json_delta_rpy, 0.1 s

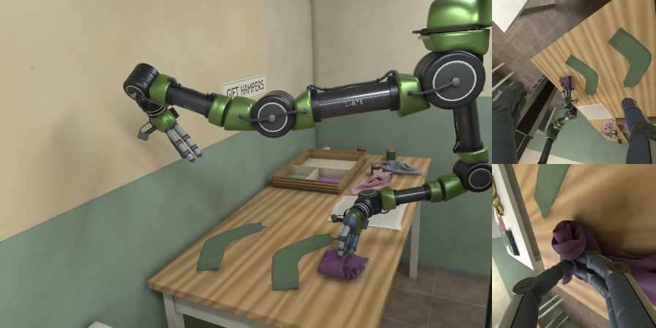R 354 86 838, 14 72 -68, -13 -67 -73, 0, tips 0 -8 145, 12 7 147, -12 6 146. L 717 334 1217, -42 -22 -88, 76 -61 -21, 126, tips 0 75 145, 12 -74 146, -12 -74 146. Base. Camera 38 1169 1500, 49 -82 -29, -87 -48 -8

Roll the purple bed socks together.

{"right": {"position": {"x": 0.0, "y": -0.6, "z": 0.4}, "grip": 0.14, "thumb": {"thumb_x": 0.0, "thumb_y": -5.9, "thumb_z": 0.8}, "index": {"index_x": 0.0, "index_y": 4.4, "index_z": 0.0}, "middle": {"middle_x": 0.0, "middle_y": 5.5, "middle_z": 0.8}}}
